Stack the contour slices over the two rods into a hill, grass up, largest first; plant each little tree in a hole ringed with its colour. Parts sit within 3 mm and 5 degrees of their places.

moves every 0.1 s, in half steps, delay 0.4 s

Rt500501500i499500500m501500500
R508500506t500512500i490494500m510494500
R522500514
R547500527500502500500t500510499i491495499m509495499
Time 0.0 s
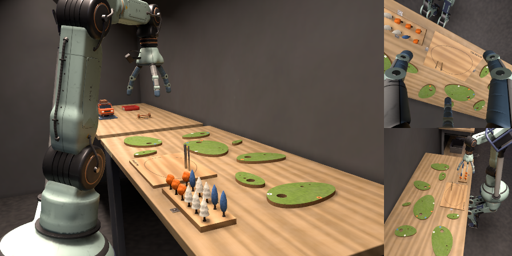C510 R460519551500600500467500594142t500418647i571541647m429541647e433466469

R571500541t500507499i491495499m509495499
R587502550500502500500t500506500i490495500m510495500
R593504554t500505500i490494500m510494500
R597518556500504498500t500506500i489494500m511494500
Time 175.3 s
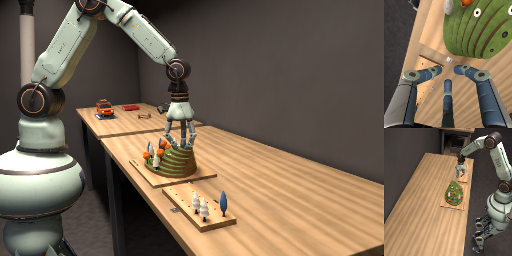C510 R487564532500600501593500537028t500478646i519511647m481511647e422446541

R518500380498496498500
R516502380
R516508384500498500500
R516530398
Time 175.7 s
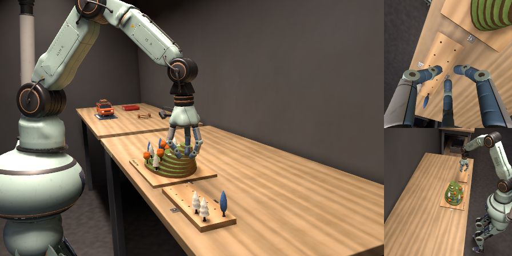C510 R491564505499600501592500539028t500478646i519511647m481511647e426450529

R512552414
R509564446
R503568474498498498500
R502554492
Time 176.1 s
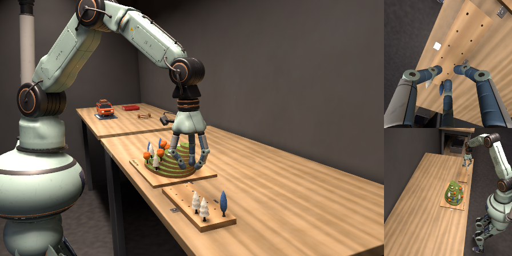C510 R495565479500600501591500541028t500478646i519511647m481511647e430459516

R500534500
R500518502
hold
R500500500
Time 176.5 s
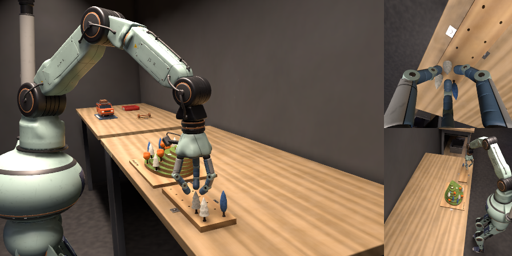C510 R497578465500600501591500541028t500478646i519511647m481511647e436470506

hold
Rt500505500i495497500m505497500
Rt500503500i498499499m502499499
Rt500504498i493496497m507496497
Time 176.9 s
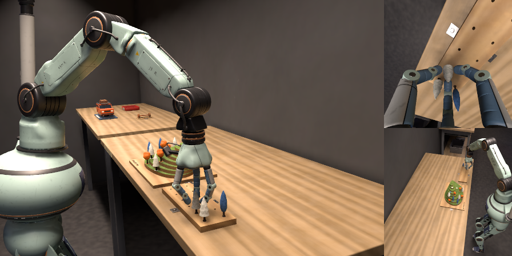C510 R497583465500600500591500542028t500478646i519511647m481511647e437473506

Rt500504500i495498500m504498500
Ri497499501
Rt500499500i501500500m499500500
Rt500502498i495497496m505497496
Rt500506496i490494493m510494493
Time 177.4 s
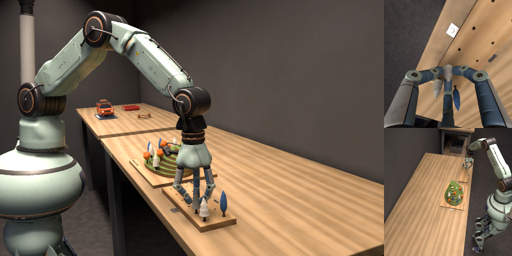C510 R497583465500600500591500542020t500482646i515509646m485509646e437472506

Rt500509496i489494494m511494494
hold
hold
R500482500i491494495
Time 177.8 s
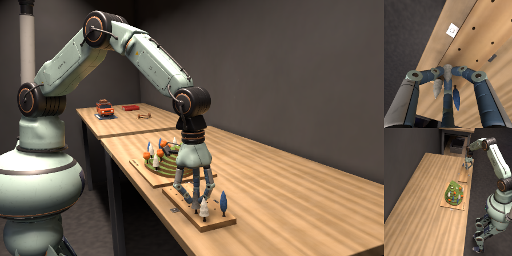C510 R497583465500600500591500542017t500483646i514508646m486508646e437472506

R500462502
R496442516
R491428538
R483434570
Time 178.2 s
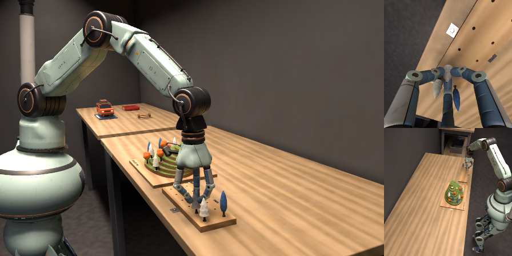C510 R497583465500600500591500542014t500484645i512507645m487507645e437472506

R478450596
R474474613
R472492619
R472500621
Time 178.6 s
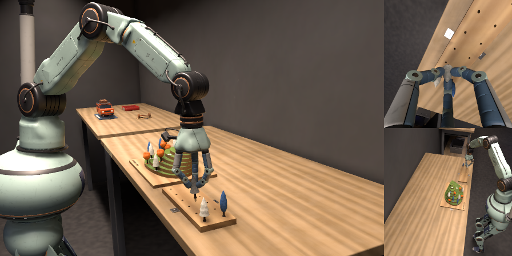C510 R496571469501600500591499542014t500484645i512507645m487507645e433465510

R472500623
R472500623
R472500621
R472502621
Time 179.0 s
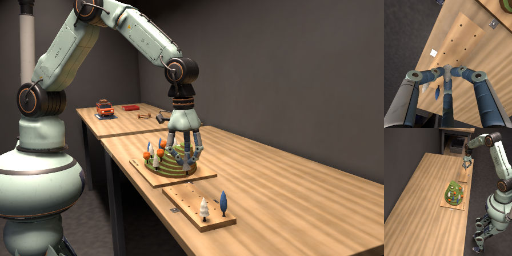C510 R490564493501600500591499542014t500484645i512507645m487507645e426452524

R472502621
R472500623
R472498621
R474500613
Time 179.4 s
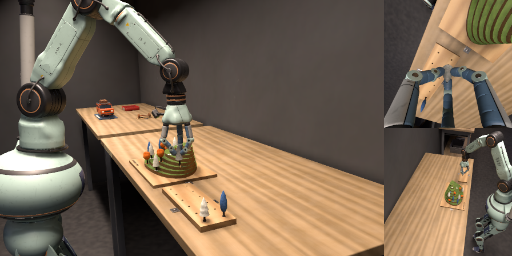C510 R484564520501600500591500542014t500484645i512507645m487507645e420445537

R478500602
R483500576
R489500550
R494500524
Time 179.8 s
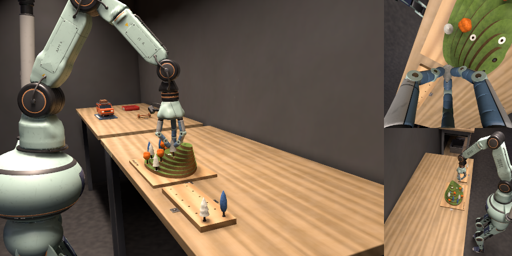C510 R477564546500600500591500542014t500484645i512507645m487507645e415441548

hold
R502500500
hold
hold
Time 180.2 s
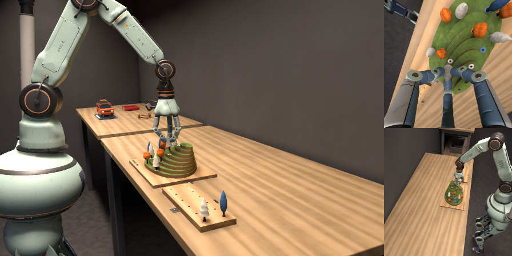C510 R473564564500600500591500542014t500484645i512507645m487507645e412440554

hold
R500506500i492493495
R500512500
R500514500
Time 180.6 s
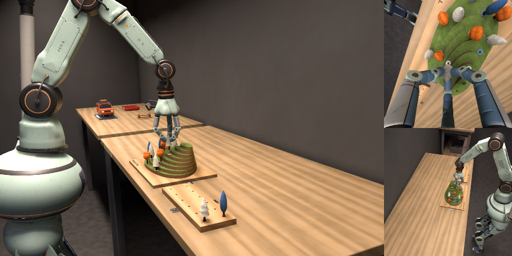C510 R473564565500600500591500542014t500484645i512507645m487507645e412440554

R498512500
R498508500
hold
hold
hold
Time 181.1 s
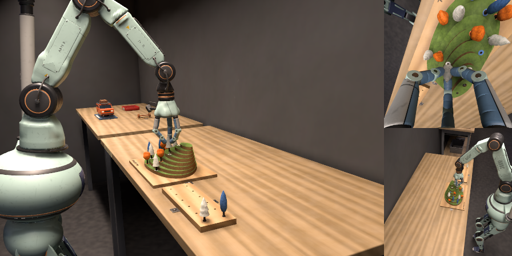C510 R473566565500600501591500542014t500484645i513507645m488507644e413441554

R500506500t500508496i491494495m508495496
R500512500t500506497i493495496m506496497
Rt500502499i498498499m502499499
R500502500t500499500i501500500m499501500
Rt500497500i503501500m498502500
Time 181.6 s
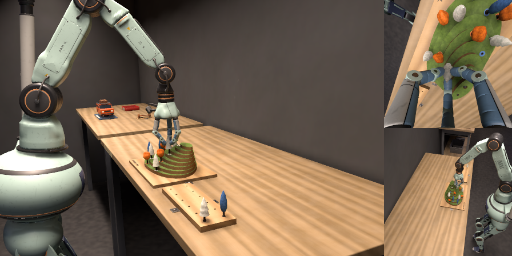C510 R472567565500600501591500542014t500484645i513507645m488507644e414441554

Ri502501500
hold
Ri502501500m498501500
Rt500499501i503502501m497501501
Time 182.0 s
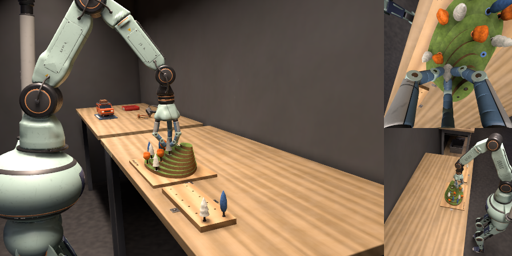C510 R473569565500600501591500542016t500483645i513507645m487508645e415442555

Rt500498501i503502501m497501501
Ri502502501m497501501
Rm498501501
R500498500i501501501
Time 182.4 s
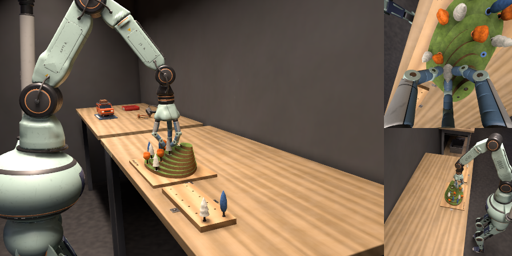C510 R473569565500600501591500542021t500480645i515508645m485509645e415442555

R500486500
R500470498
R504458490
R510452478
R521466450
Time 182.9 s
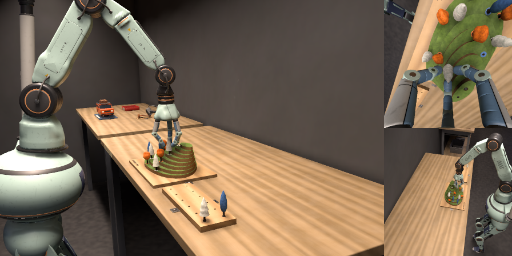C510 R472569565500600501591500542027t500479646i518510646m481510646e415442555

R531484423500498500500t500499500m499501500
R538498403
R542500393498498500500
R544500387498496500500
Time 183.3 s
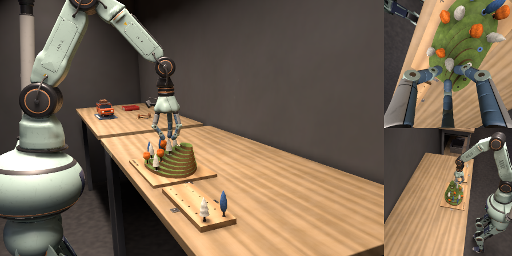C510 R473560562500600501591500542027t500479646i519511647m481511646e410439553

R542500389
R542502387498498500500
R544502389498498500500
R544500389498498500500
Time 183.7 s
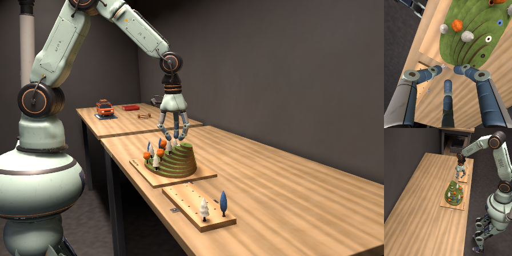C510 R482558542500600501590500543029t500478646i519511647m480511646e414441546

R544500387498496498500
R542500389
R544500389498498500500
R544500391498498500500
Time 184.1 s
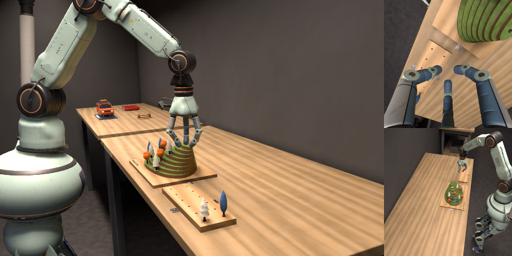C510 R491558518499600501589500545029t500478646i519511647m480511646e423447536

R544504389500498498500
R542516391500498498500
R540530395498498500500
R534554413498498500500
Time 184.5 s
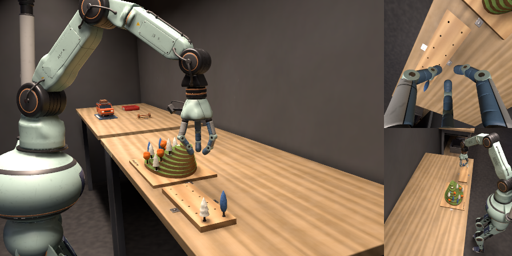C510 R501558493499600501588500547029t500478646i519511647m480511646e431456524

R527574433498498498500
R515580462
R506574486
R504556498
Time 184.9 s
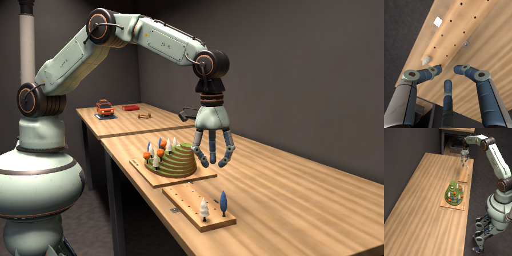C510 R511561469499600501588500548029t500478646i519511647m480511646e439473509

R502536502
R500518502
hold
hold
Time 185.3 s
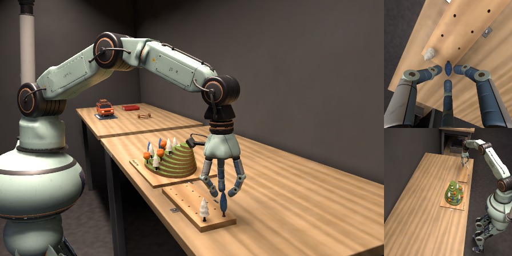C510 R515578459500600500587500549029t500478646i519511647m480511646e444488502

hold
hold
hold
Rt500511500i491495500m510494500
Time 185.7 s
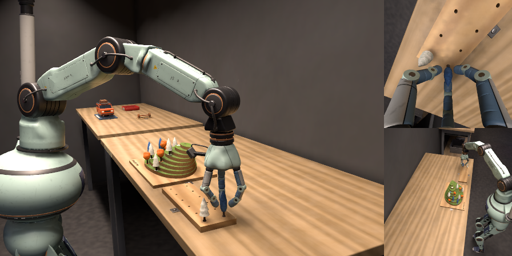C510 R515583459500600500587500549029t500478646i519511647m480511646e445490502

hold
Rt500502500i497499499m502499500
Rt500503498i493496496m506497497
Rt500508495i488493493m511494493
Rt500511495i486492492m514492492
Rm512493493
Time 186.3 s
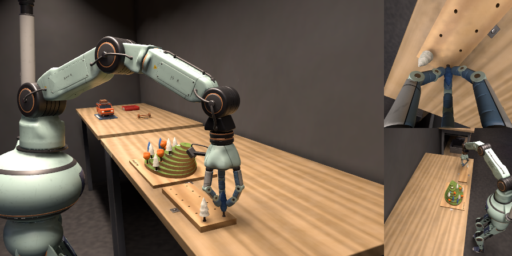C510 R515583460500600500587500549015t500485647i514508648m486508647e445490502

Rt500509496
hold
hold
R500482500
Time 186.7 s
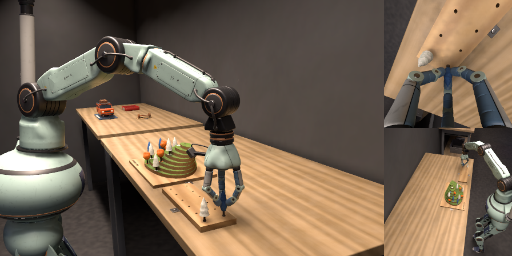C510 R515583460500600500587500549013t500486646i512507646m487507646e445490502

R500462500
R498438504
R496420514
R489412542
R481414572
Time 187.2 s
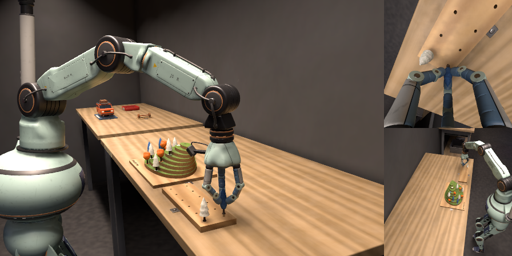C510 R515580460500600500587500549013t500486646i512507646m487507646e445489502

R474426597500502500500
R468446613
R466470619502502502500
R466490621502504502500
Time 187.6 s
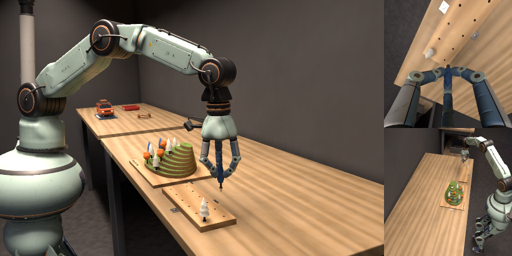C510 R513563466501600500587500549013t500486646i512507646m487507646e441478506

R468500619
R468500619
R468500621502502502500
R468500621
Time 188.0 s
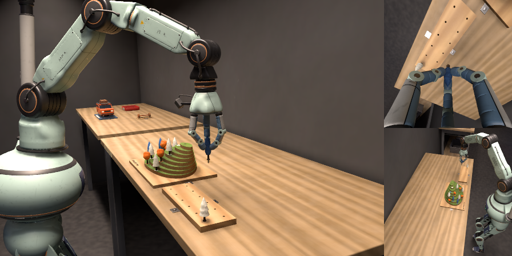C510 R506553491501600500588500547013t500486646i512507646m487507646e433459521

R468500621500502500500
R466500619500502500500
R466500619502502500500
R468500617502504500500
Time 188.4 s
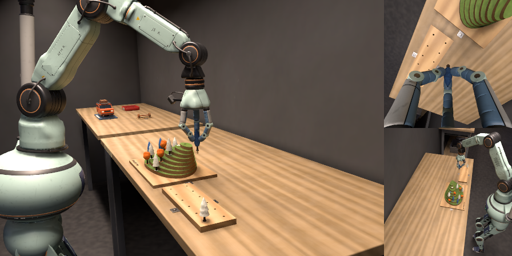C510 R498553517500600500589500546013t500486646i512507646m487507646e425449534

R468500619
R468500619502502502500
R468504619
R468514617502502500500
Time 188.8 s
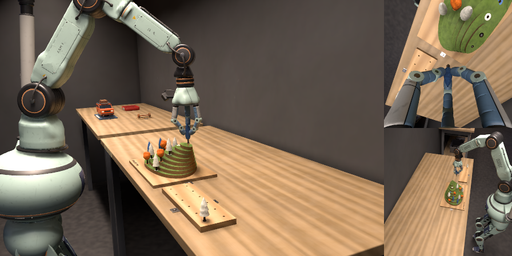C510 R490553543501600499590500544013t500486646i512507646m487507646e418443545

R472532605502502500500
R478548588
R487548556502502502500
R493534528
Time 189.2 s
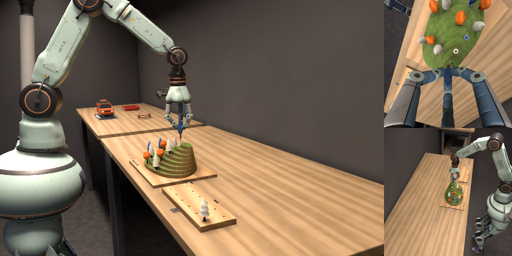C510 R483554569500600499590500543013t500486646i512507646m487507646e414441554

R496518510
hold
hold
hold
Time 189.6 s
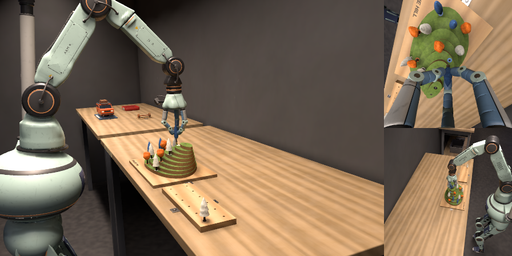C510 R478563586500600499591501541013t500486646i512507646m487507646e416444562

R502506500
R502512500
R500514500i486493493m512494494
R500512500
hold
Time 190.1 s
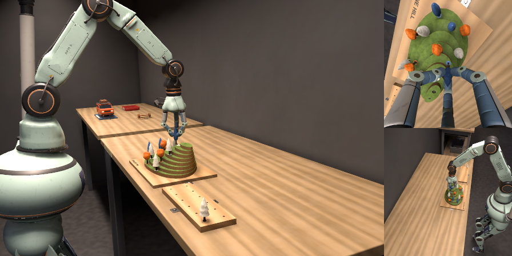C510 R478564586500600500591500541013t500486646i512507646m487507646e417445563

hold
R500500500
hold
R500502500
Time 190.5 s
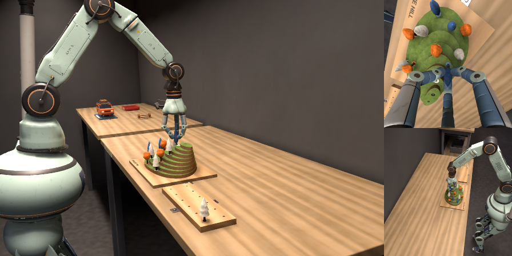C510 R478567587500600500591500541013t500486646i512507646m487507646e419446563

R500506500
R500510500t500507497i490494495m510496496
R500508500t500502499i496498498m503499498
R500504500t500499500i501501500m499500500
Rt500497500i503502500m497501500
Rt500495500i504502500m496502500
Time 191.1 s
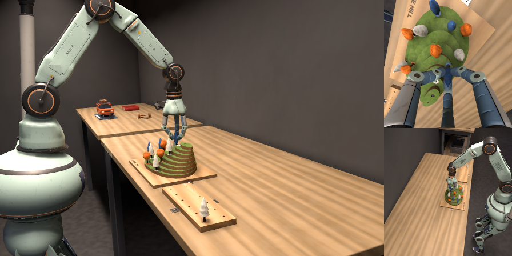C510 R478568587500600500591500541013t500486646i512507646m487507646e419446564

Rt500494500i506503500m495503500
hold
Rm498502500
hold
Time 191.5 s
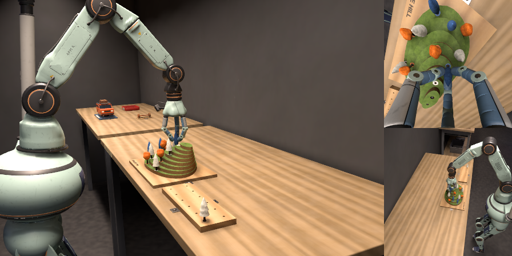C510 R478569587500600500591500541017t500484646i514508647m485508646e420447564

hold
hold
R500486500
R500468498
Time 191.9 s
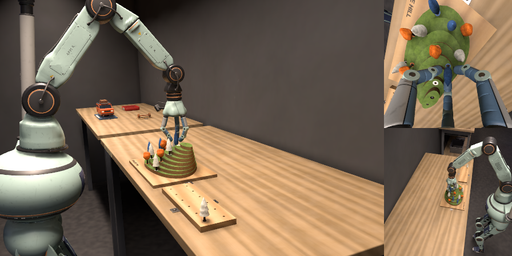C510 R478569587500600500591500541028t500478646i519511646m481511646e420447564

R500452492
R504446482
R507460456500498500500
R513478428i499500500
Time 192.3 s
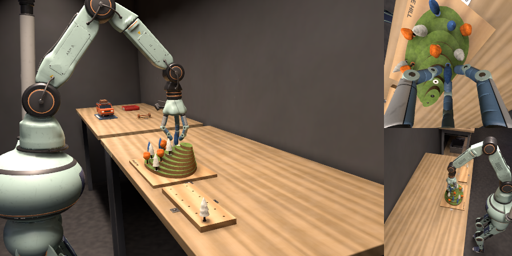C510 R478567587500600500591500541029t500478646i520511647m481511646e419446564

R518490404t500503499i495497498m504497498
R520498390500498500500t500499500i499500500m499500500
R518500384t500502500i496498499m503498499
R518500384498498500500t500499501i502501501m499501501
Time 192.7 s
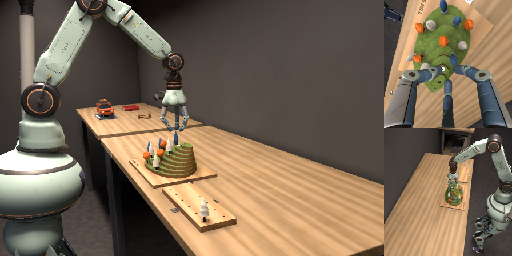C510 R479557579500600501591500542029t500478646i520511647m481511646e414442560

R520500386
R520502386498498500500
R520502386
R520500384498498500500
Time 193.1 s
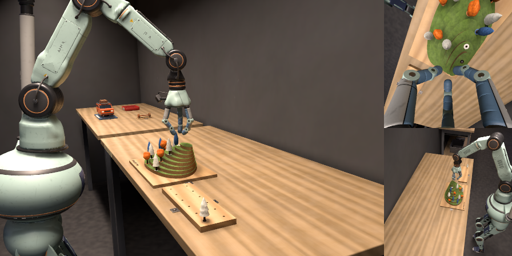C510 R484556555500600501590500543024t500479646i517510646m482510645e414441551

R520500384498496500500
R520500386
R520500384
R520500386498498498500
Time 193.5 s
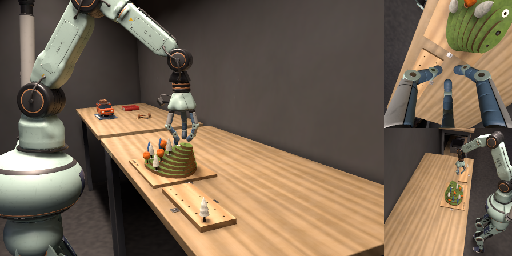C510 R489557529500600501590500544027t500479647i519511647m482511646e418444542

R518502386
R520504386498498500500
R520522384
R520544384498498500500
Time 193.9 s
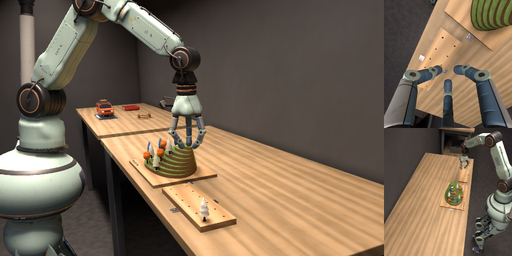C510 R493556504500600501589500546027t500478647i519511647m482511646e424448531

R520566388
R518580396500498498500
R514582414
R511574436498498498500
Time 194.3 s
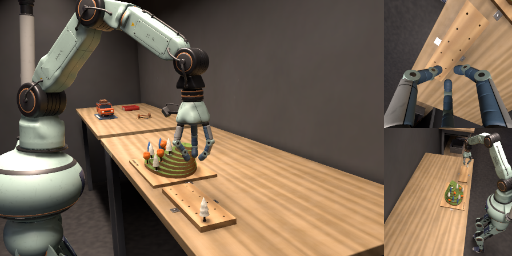C510 R498560478500600501588500547027t500478647i519511647m482511646e430457518

R507554466
R504536488
R502516498
hold
